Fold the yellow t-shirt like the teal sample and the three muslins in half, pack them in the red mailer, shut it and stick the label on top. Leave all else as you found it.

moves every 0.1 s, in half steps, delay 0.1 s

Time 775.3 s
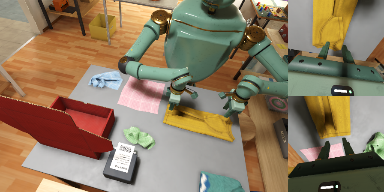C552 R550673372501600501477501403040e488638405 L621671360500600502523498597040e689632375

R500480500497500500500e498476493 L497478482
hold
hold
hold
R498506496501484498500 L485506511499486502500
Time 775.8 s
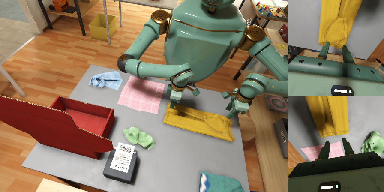C552 R551671371500600500477500403040e488636405 L620668358500600500523500597040e689630374

R496510492503470497500 L471508520496472505500e486500491
R496514489503464497500 L465510523495468503500e480502489
R498514490503464497497 L467510525495468503497
R498512490503464497500 L468508523496466505500
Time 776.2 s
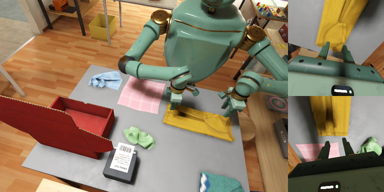C552 R550673369502600502498502400040e490640405 L615670361498600497504503600040e685631372

R498512490503466497500 L467508525498466506500
R498512490503466497500 L467508525496468505500
R498512490501464498500e505498494 L468510523496468505500
R498512490501464498500e501490493 L468510523496466505500
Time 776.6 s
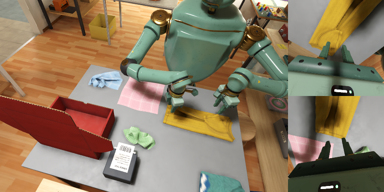C552 R550675367504600505525504403037e492643405 L608671366496600494479505598037e680631369

R496512489503464497500e501488493 L467508525496468505500
R496512489503464497500 L468508523496468505500
R496512489503466497497 L468510523499468504497
R498512490503466497497 L467510525496468505500
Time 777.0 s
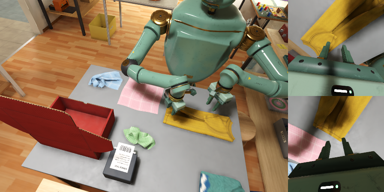C552 R549677364504600508550505414037e494643405 L601673371495599490455507589037e673630366

R498512490503464497500e506492492 L467508525496466505500
R498512490503464497500e506490492 L468508523496466505500
R496510489503464497500e506492492 L468508523496468505500
R496512489503464497500e508496494 L468510523496468505500
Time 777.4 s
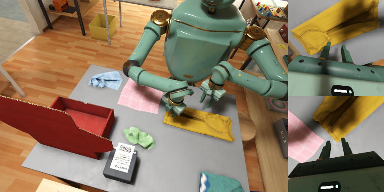C552 R549679362504599512572505430034e496643404 L594675376496599486434508574034e664628363

R498512490503466497500e508494494 L467510522498468506500
R500514497501472496500e504494495 L458516520498472506500e448500494
R503518503500480497500 L448524517498476506500e441508496
R502520504500482497500 L442528514498478506500e439510499
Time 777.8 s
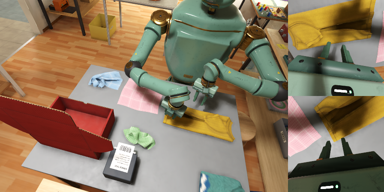C552 R549682360504599515586504449034e497644403 L586677380496598482419507558034e653629362

R502518504500482497500 L440528513498478506500e439510502
R505518504500482497500 L442528514498478506500e439510505
R506520505501482496500 L442528514498478506500e442510507
R503520505501482496500 L443528513498478506500e443512510
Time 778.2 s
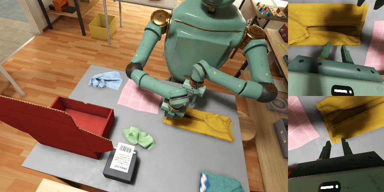C552 R550686361504599516592502461034e499648404 L573683382495598480410505543034e640632363

R502520504501482498500 L442528514498478506500
R503518505501482498500e500498497 L440526513498478509500
R505516504500484497500e495490496 L446524512496480507500
R502512504500490497500 L467516509499488504500
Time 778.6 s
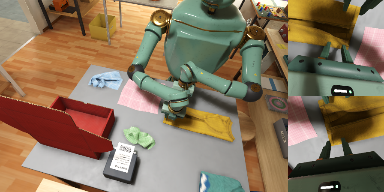C552 R551689361504598517597501474034e500650405 L561689385495597477404501527034e627636367

R499504502
hold
L500502500
hold
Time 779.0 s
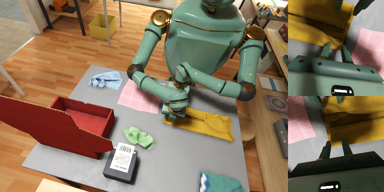C552 R551690361504598517597500477034e500650405 L558690385495597477403500523034e626636367

hold
hold
R500512503 L500512500
R501522506 L500522497
R501526506 L501526496
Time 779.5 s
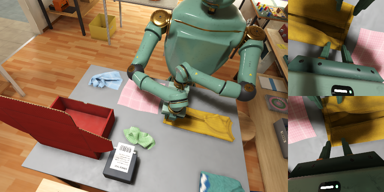C552 R551692362504598517597500477034e501651406 L558692385494597477403500523034e627638368

R500524503 L501524496
R500518503 L501518498
R500512503 L499512502
R500510503 L499510502
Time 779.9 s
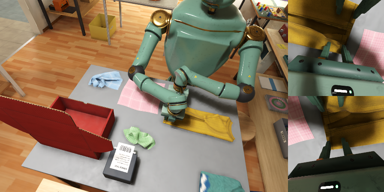C552 R551696362504598517597500477034e501654407 L559696384494597477403500523034e628640369

R499510502 L499510502
R499510502 L499510502
R499510502 L499510502
hold
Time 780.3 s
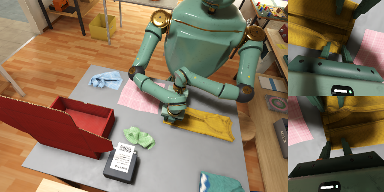C552 R551697362504598517597500477034e502655407 L558697384494597477403500524034e628641369

L502508501
hold
L499508502
hold
R499508502500500500495 L500508503500498500495
R502508501 L502508501
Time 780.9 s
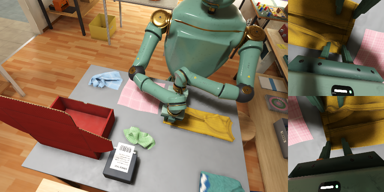C552 R551697362504598517597500477034e502655407 L559697384494597477403500523034e628641369

R502508501500500500496 L502508501501500498491
R502508501 L503508500
R502508501502500501495 L503508500500500500496
hold
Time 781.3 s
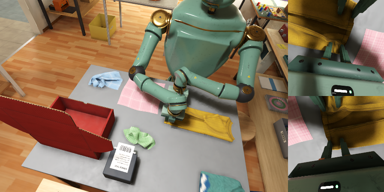C552 R552697362504598517597500476022e502654407 L559697384494597477403500523021e628641369

R502508501500500500495 L503508500501500498496
L503508500
R502508501501500498495 L503508500498500499495
L504508501
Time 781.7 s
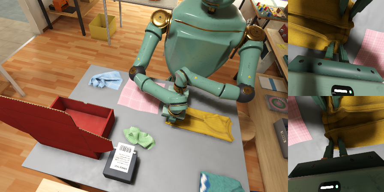C552 R552697362504598517597500476013e503654407 L559697384494597477403500523013e629641369

R502510501500500500496 L504508501501500498496
hold
R502508501500500500497 L504510498500500500496
hold
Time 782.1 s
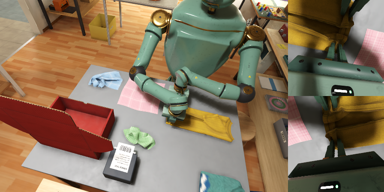C552 R552697362504598517597500476008e503654407 L560697384494597477403500524007e629641369

R502510501
R503510503 L503508500
L504508498
hold
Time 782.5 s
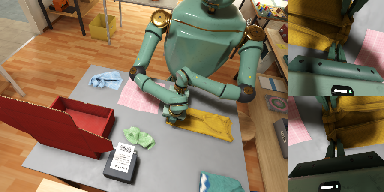C552 R553697362504599517597500476008e503654406 L560697384493597476403499524007e630641368

hold
hold
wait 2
R506494499 L506494499
R511478499 L511476499
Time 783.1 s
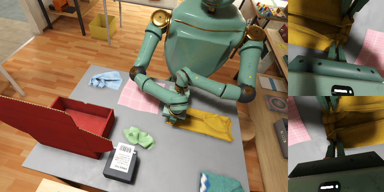C552 R553696362504598517597500476008e503654406 L561697384494597477403499524007e630641368

R519460495 L517458496
R525446495 L525448495e517456483
R535442492 L535444492e526452480
R542442490 L540444489e535446480
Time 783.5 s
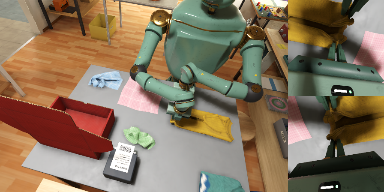C552 R559686360504598517597500476008e505646400 L566686382494597476403499524007e635633364

R550444487 L550446487e544444482
R557446484 L557446484e551444485
R562454484 L562452484e561452488
R565460484 L565460484e568458493
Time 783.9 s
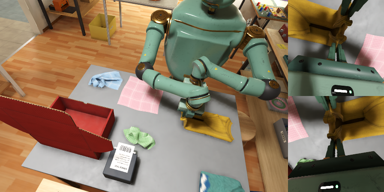C552 R571674357504598517597501476008e515636393 L578674379493597477403499523007e647623361

R565468484 L566468482e571466499
R565474484 L566474482e571472504
R560482487500498497500 L560484484e566480508
R550490489 L550492487e556486510
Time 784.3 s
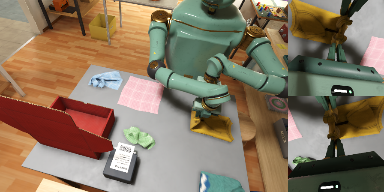C552 R585668353504598518597500477008e529630390 L592668375493597477403499523007e662619362

R528498494 L529498493e533490507
R508500499 Le509490502
L499502502
hold
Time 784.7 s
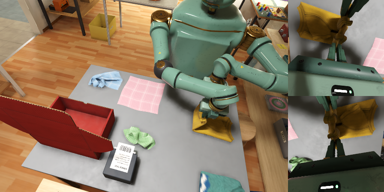C552 R588667352504598517597500477008e533629389 L596667374494597477403499523007e667619363

hold
hold
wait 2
R497502500
R494502501500502500500 L497502500 B500500502
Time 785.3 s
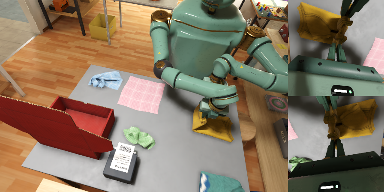C552 R588667352505598517597500477008e533629390 L596667374494597477403499523007e667619363

R493502502 L494502501 B500500504
R493502502500502500500 L490502502498502499500 B500500505
R487502503500502500500 L489500504498504499500 B500500506
R483500502500504500500 L487500503500504500500 B500500508
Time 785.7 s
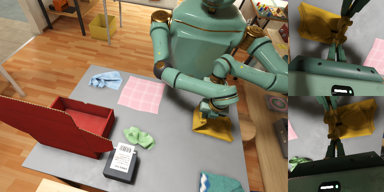C552 R589667352504598518597500477008e532629389 L596667374494597476403500523007e667618363

R482500503500504500500 L486502501500504500500 B500500509
R481500505500504500500 L483502502500504500500 B500499511
R476502504500504500500 L480502502500504500500 B500499512
R473502504500506500500 L476500504500506500500 B500499513
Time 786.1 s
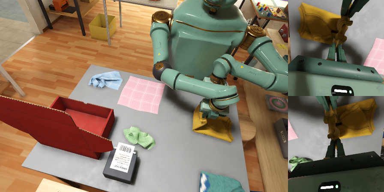C552 R589667352504598518597500477008e530629387 L596667373494597477403500523007e667619365

R472502503500506500500 L476500504500506500500 B500500515
R471500504500506500500 L475500502500506500500e483504496 B500500516
R468500505500506500500 L475502502500508500500 B500499517
R464500506500508500500 L471500504498508499500 B500499518
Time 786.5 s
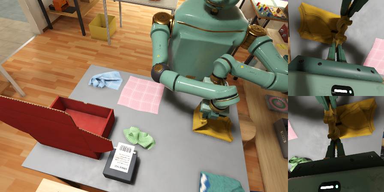C552 R589667351504598518597500477008e528630384 L596667373494597477403500523007e667620367

R461500507500508500500 L468498505498508499500 B500499519
R461500507500508500500 L468500505500508500500 B500499520
R460500508500508500500 L465502505500508500500 B500499521
R458500507500508500500e479502503 L462500505499508502500 B500498522
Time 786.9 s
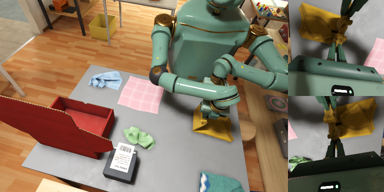C552 R589667351504598518597500477008e524630380 L597667373494597477403500523007e667619370

R455500507500510500500 L462498505499508502500 B500498523
R454500509500510500500 L462498505498510499500 B500499523
R455498507498510499500 L462500505498510499500e493516502 B500499523
R452498508500510497500 L459500505500510500500e497522503 B500499524
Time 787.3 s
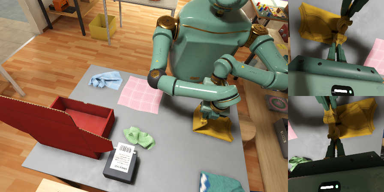C552 R590667351504598517597501477008e521631377 L597667373494597476403500523007e666620374

R450498508501508498500 L457498506500510500500 B500498524
R450502508500508500500 L457498506500510500500 B500499525
R454502506500510500500 L461500504500510500500 B500500525
R457502506500510500500 L465502502500510500500 B500501525
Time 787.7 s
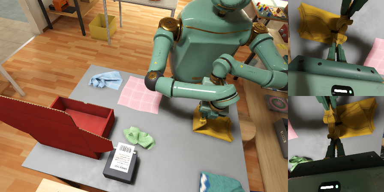C552 R588667351504598517597500477008e517631374 L595667374494597477403500523007e664620379

R454502506500510500500 L462500502500510500500 B500502526
R454502506500510500500 L462500502500510500500 B500502526
R459502505503510500500 L465500502500508500500e510524503 B500502525
R459502505503510500500 L465500502500508500500 B500502524
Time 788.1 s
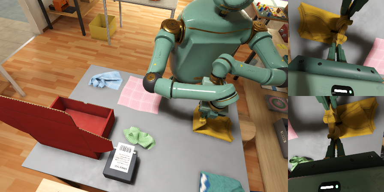C552 R588667352504599517597500477008e515631371 L596667374495597477403500523007e665622383

R458502504500508500500 L465502502500510500500 B500501523
R459500503500508500500 L465502502499510502500 B500500522
R461502504500508500500 L465502502499508502500 B500500521
R463502504500508500500 L469500500500508500500 B500500521
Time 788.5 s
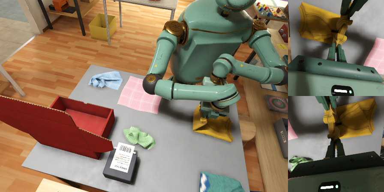C552 R589667352504598517597500477008e515630368 L596667374494597476403500523007e665623388

R463502504500508500500e508500499 L470500501500508500500 B500500520
R463502504501508498500 L472500500500508500500 B500500519
R468504505501506498500 L470502501500506500500 B500500518
R469504503500506500500 L473502501500506500500 B500500516
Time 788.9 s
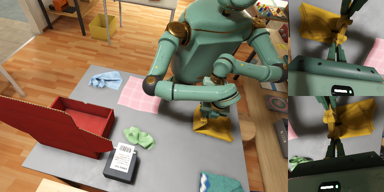C552 R589667352504598517597500477008e514631366 L596667374495597476403500523007e665623392

R472504503500506500500 L476502501500506500500 B500500515
R473502504500506500500 L479502501500506500500e522520505 B500500514
R475502502 L479502501e522520505 B500500513
R479502501500504500500 L482500500500504500500 B500500511
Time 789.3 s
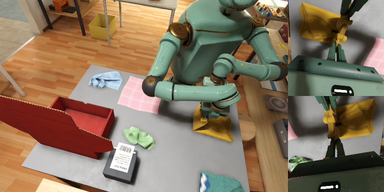C552 R589667352504598517597500477008e514631364 L596667374495597476403500523007e665625395

R480504502501504498500 L484500500500504500500 B500499509
R483504502501504498500 L484502500500504500500 B500499508
R484504500 L484502500 B500500507
R489502501500502500500 L490502500500502500500 B500500505
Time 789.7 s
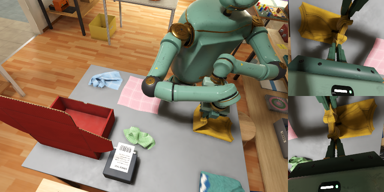C552 R589667351504598517597500477008e514631364 L596667374495597476403500523007e664625396

R492502504 L494500501 B500500504
hold
L494502501
hold
